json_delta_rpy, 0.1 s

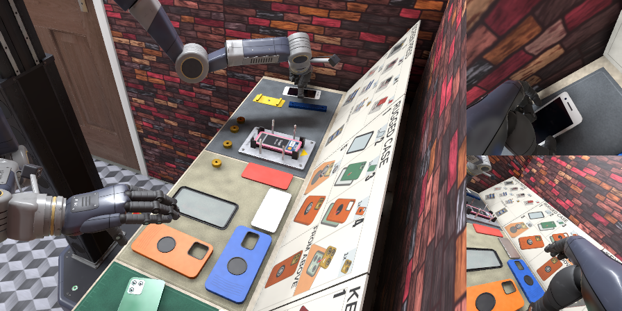R 435 -226 143, 40 36 -85, 63 56 53, 96, tips 15 -12 123, 21 106 124, 4 106 125, -13 107 122, -28 104 102. L 510 531 2, 0 1 -100, 14 -99 0, 35, tips 15 -12 111, 15 -82 112, 6 -44 74, -10 -40 66, -21 -39 60. Base. Camera 755 -508 635, -34 67 -66, 91 42 -3

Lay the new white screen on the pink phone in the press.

{"left": {"grip": 0.30, "thumb": {"thumb_x": 0.4, "thumb_y": -2.7, "thumb_z": -2.7}, "index": {"index_x": 0.4, "index_y": 2.5, "index_z": -2.7}}}
